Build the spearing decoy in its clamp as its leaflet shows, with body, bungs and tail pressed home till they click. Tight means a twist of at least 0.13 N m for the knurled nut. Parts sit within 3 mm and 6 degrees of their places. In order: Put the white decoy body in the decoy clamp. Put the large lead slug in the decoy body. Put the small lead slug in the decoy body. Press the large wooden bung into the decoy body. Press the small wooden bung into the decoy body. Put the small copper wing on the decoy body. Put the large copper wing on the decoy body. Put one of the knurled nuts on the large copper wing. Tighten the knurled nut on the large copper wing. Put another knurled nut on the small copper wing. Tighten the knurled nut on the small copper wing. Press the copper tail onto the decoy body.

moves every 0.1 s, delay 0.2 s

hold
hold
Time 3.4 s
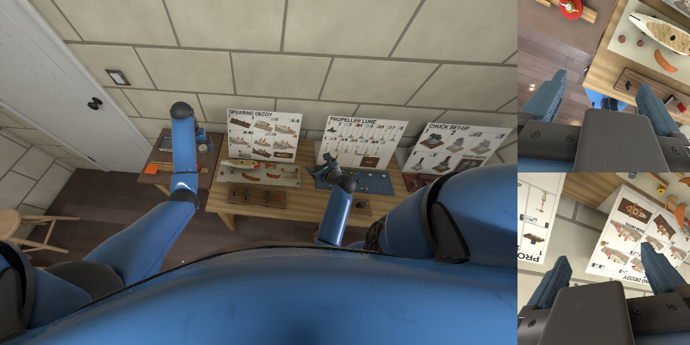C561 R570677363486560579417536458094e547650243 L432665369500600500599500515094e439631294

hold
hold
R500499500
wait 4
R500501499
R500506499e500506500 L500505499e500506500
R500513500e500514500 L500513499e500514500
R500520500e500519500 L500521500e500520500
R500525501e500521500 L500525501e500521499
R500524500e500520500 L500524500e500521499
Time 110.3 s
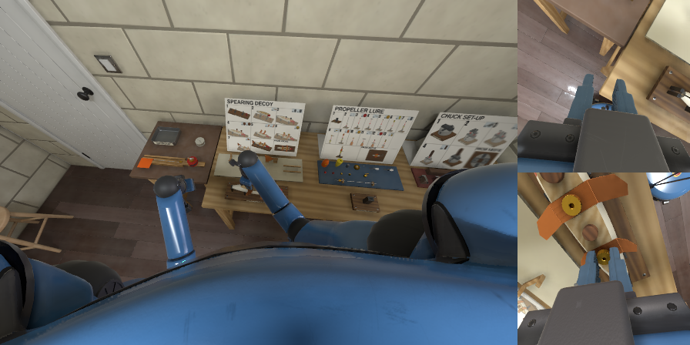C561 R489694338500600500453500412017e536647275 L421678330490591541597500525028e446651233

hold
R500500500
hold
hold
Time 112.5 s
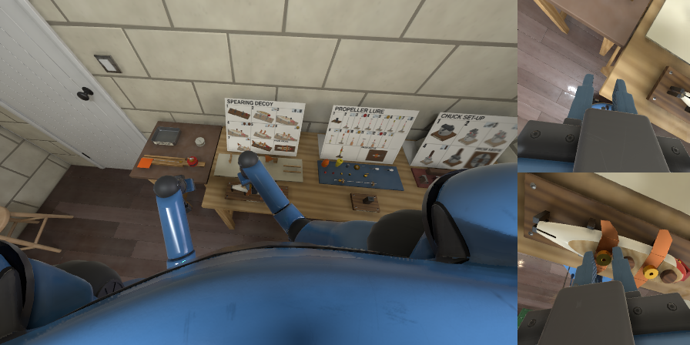C561 R490694338500600500584500554024e536647274 L421678330490591541597500525028e446651233

R500499500501442500500
R500499499500441499500
R500500500500442499500
R500500500500442500500
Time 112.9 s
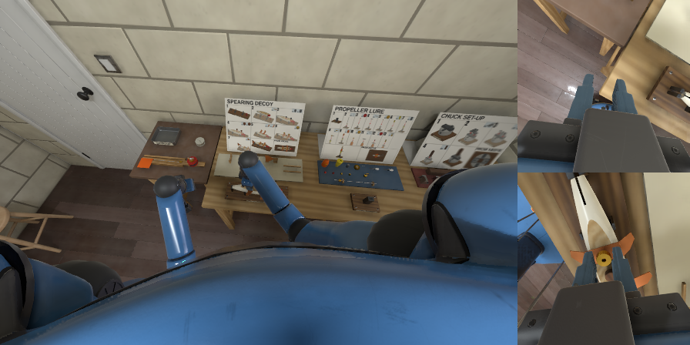C561 R490694338500600500511500599024e536647274 L421678330490591541597500525028e446651233

R500500500500442500500
R500500500500441500500
R500500500500442500500
R500499500500447500476
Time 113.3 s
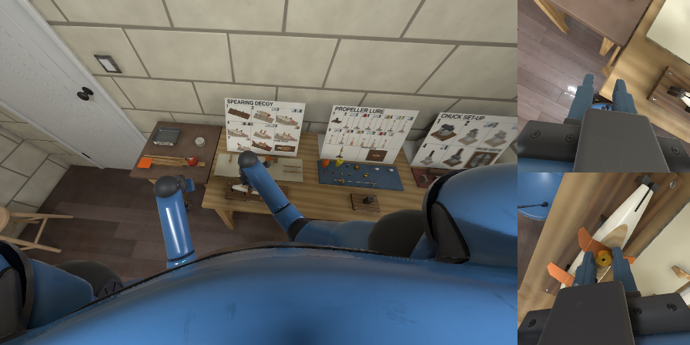C561 R490694338500600500430500571024e536647274 L421678330490591541597500525028e446651233

R500499500500467500500
R500500500500488500500
hold
hold
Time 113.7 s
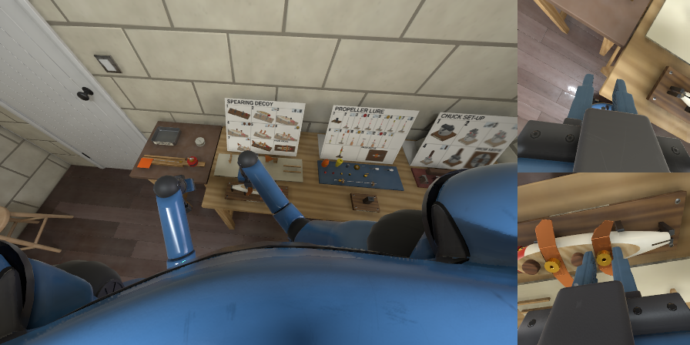C561 R490694338500600500400500506024e536647275 L421678330490591541597500525028e446651233

hold
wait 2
R500500500500525500500
R500500500500549500500
R500500500500557500500
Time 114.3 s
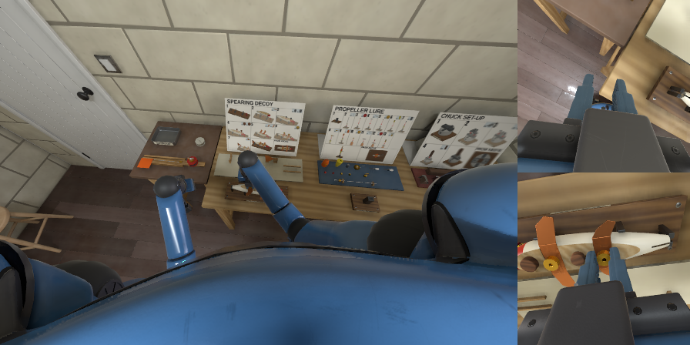C561 R490694338500600500400500504018e536647275 L421678330490591541597500525028e446651233

R500500500500558500500
R500500500500558500500
R500500500500559500500
R500500500500558500500
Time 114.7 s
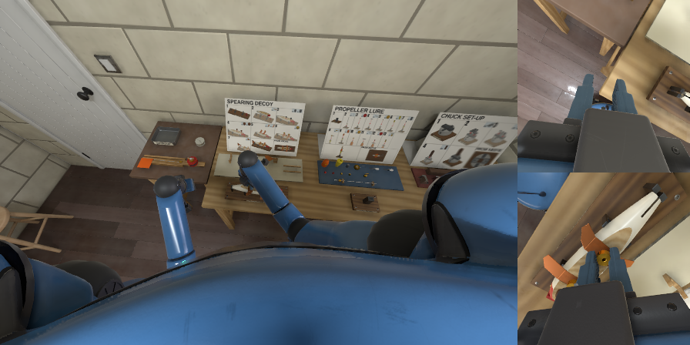C561 R490694338500600500426500568018e536647275 L421678330490591541597500525028e446651233

R500500500500558500500
R500500500500558500500
R500500500500559500500
R500500500500559500500
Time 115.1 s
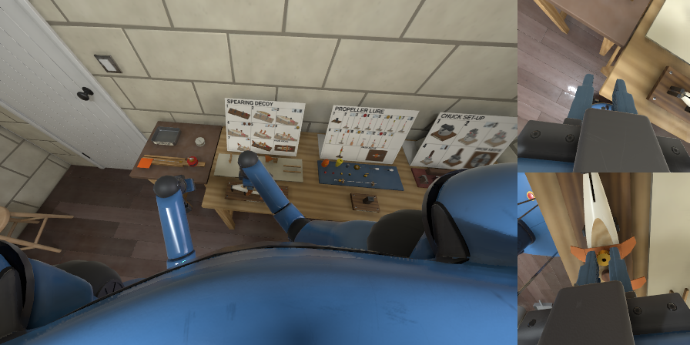C561 R490694338500600500518500598018e536647274 L421678330490591541597500525028e446651233

R500500500500558500500
R500500500500558500500
R500500500500558500500
R500500500500558500500
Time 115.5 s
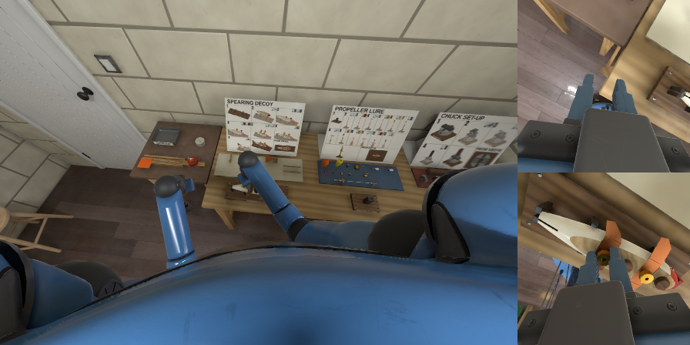C561 R490694338500600500582500557018e536647274 L421678330490591541597500525028e446651233

R500500500500558500500
R500500500500559500500
R500500500500558500500
R500500500500558500500
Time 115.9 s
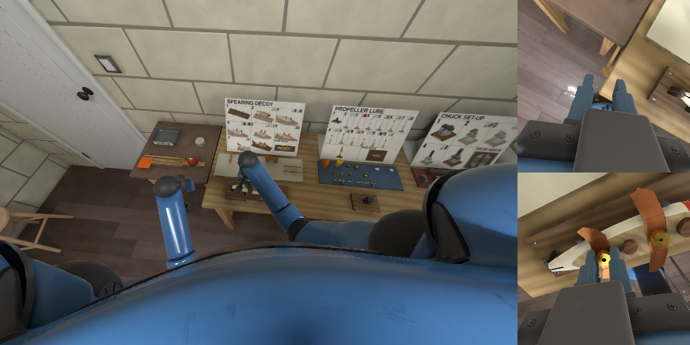C561 R490694338500600500592500461018e536647274 L421678330490591541597500525028e446651233

R500500500500558500500
R500500500500559500500
R500500500500559500500
R500499500500558500500
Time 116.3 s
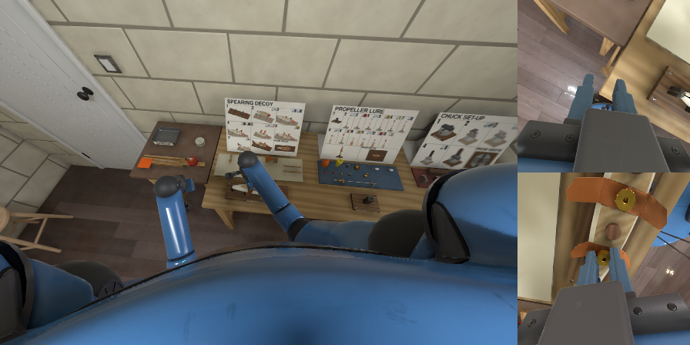C561 R490694338500600500528500404018e536647274 L421678330490591541597500525028e446651233

R500499500500553500510
R500499500500533500506
R500499500500512500500
hold
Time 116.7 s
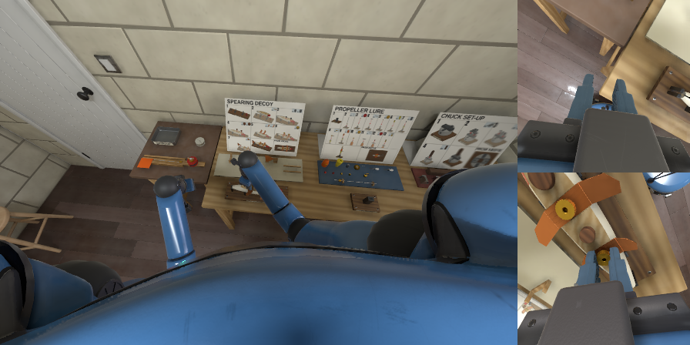C561 R490694338500600500445500417018e536647274 L421678330490591541597500525028e446651233

hold
R500500500500500500500
hold
hold
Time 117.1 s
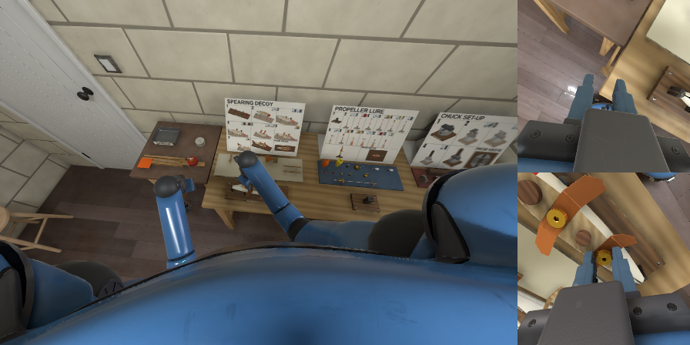C561 R489694338500600500436500423024e536647274 L421678330490591541597500525028e446651233

hold
R501500499500475500500
R501500499500450500500
R500500500500443500500
R500500500500442500500
R500500500500442500500
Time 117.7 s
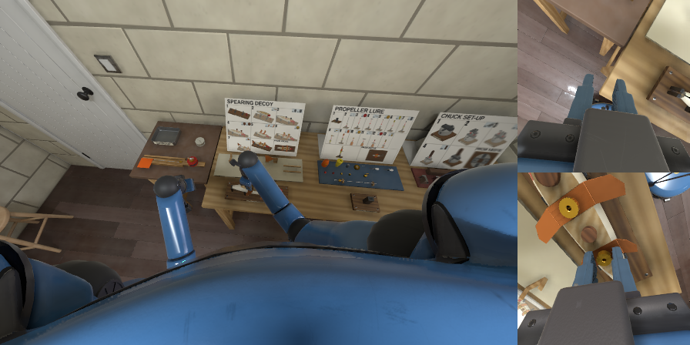C561 R490694338500600500468500405024e536647274 L421678330490591541597500525028e446651233

R500500500500442500500
R500499500500442500500
R500499500500441500500
R500500500500441500500
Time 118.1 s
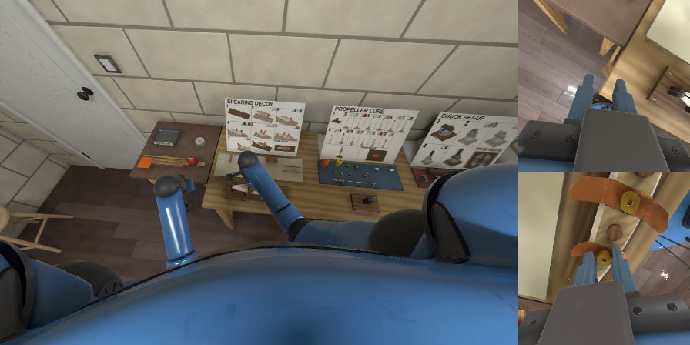C561 R490694338500600500554500416024e536647274 L421678330490591541597500525028e446651233

R500500500500442500500
R500500500500442500500
R500500500500442500500
R500500499500442500500
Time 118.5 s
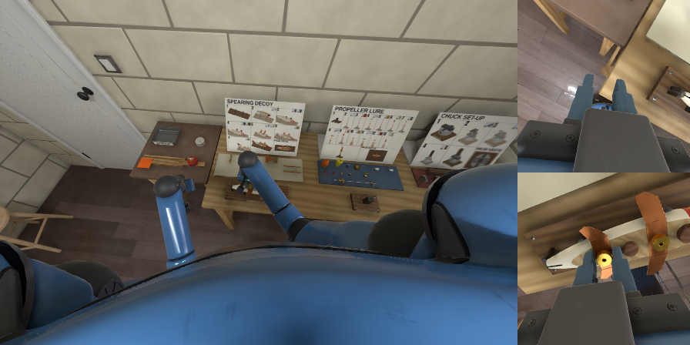C561 R490694338500600500599500490024e536647274 L421678330490591541597500525028e446651233

R500499499500442500500
R500500500500441499500
R500500500501441499500
R500500500500442500500
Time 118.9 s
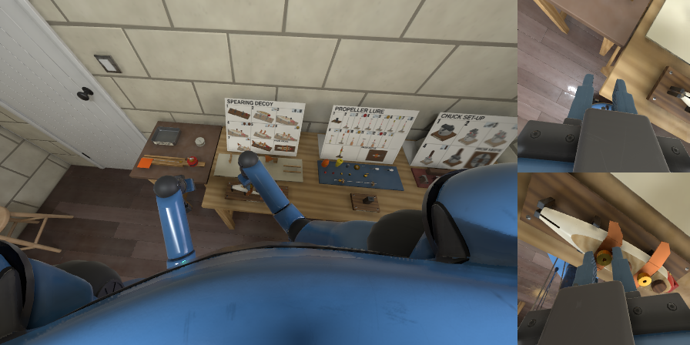C561 R490694338499600500571501571024e536647274 L421678330490591541597500525028e446651233

R500499500500442500500
R500499500500442500500
R500500500500442500500
R500500500500442500500
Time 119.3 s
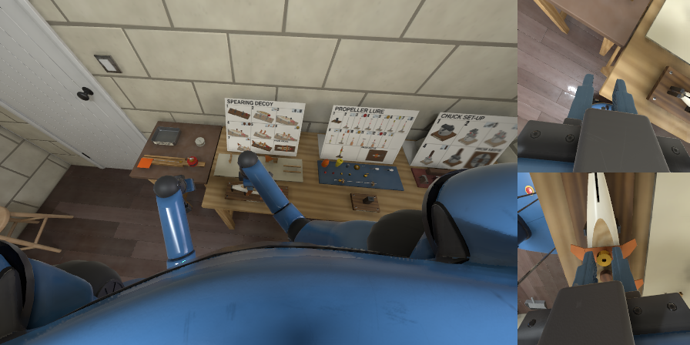C561 R490694338500600500489500599024e536647274 L421678330490591541597500525028e446651233

R500500500500441500500
R500500500500442500500
R500500500500447500476
R500499500501467500500
